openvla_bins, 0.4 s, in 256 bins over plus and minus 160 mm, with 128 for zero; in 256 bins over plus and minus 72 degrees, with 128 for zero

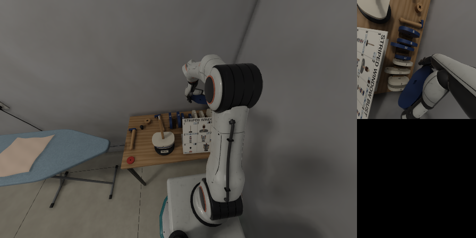R 166 -148 883, 73 36 58, -63 0 78, 136, tips 22 -25 168, 33 169 168, 5 162 173, -22 181 159, -51 170 127. Base. Camera 920, 0 -64 -77

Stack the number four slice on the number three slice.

111 118 86 118 128 89 255 128 128 128 128 128 128 128 128 128 128 128 128 128 128 128 128 128 128
